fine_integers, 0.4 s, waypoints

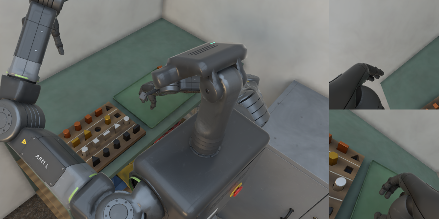R 421 -230 95, 0 0 -100, 99 -14 0, 36, tips 15 22 124, 24 72 125, 6 73 125, -10 40 66, -22 39 59. L 565 49 454, 0 0 -100, -100 0 0, 96, tips 15 12 123, 21 -106 124, 4 -106 125, -13 -107 122, -28 -104 102. Base. Camera -172 323 992, 44 -49 -75, -69 -72 7
42115,-23038,9484,-23678,-20630,-58,3594,1487,2150,12388,2422,7223,12521,644,7265,12541,-992,4020,6569,-2157,3929,5948,56531,4927,45413,22201,-22216,-4,9600,1510,1199,12309,2107,-10567,12423,400,-10621,12529,-1252,-10689,12155,-2813,-10439,10221,0,0,0

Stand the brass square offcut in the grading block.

44188,-32858,9462,-27851,-14581,16,3604,1491,2150,12388,2418,7214,12518,641,7259,12545,-995,4013,6530,-2144,3939,5962,56530,4947,45419,22201,-22214,-4,9600,1510,1198,12309,2107,-10567,12423,400,-10621,12529,-1252,-10688,12155,-2813,-10439,10221,-15,-6,2
